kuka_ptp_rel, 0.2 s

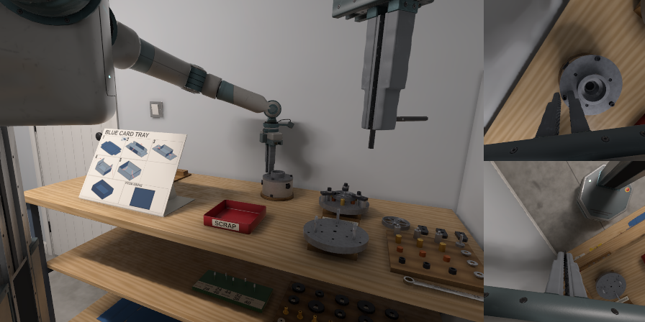R joints 115 71 -105 132 -78 92 -123, 426 -358 371, 0 0 -100, -6 100 0, 4. L joints 76 45 -97 66 88 -71 -160, 693 434 97, 0 0 -100, -3 -100 0, 16. Torso joints 896. Base. Camera 167 -599 390, 35 91 -21, 93 -36 1

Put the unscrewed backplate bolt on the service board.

R: GRIP(0.0)
L: PTP_REL {A1 -0.04, A2 0.27, A3 0.05, A4 0.90, A5 -0.86, A6 0.34, A7 0.08}
L: GRIP(0.0)
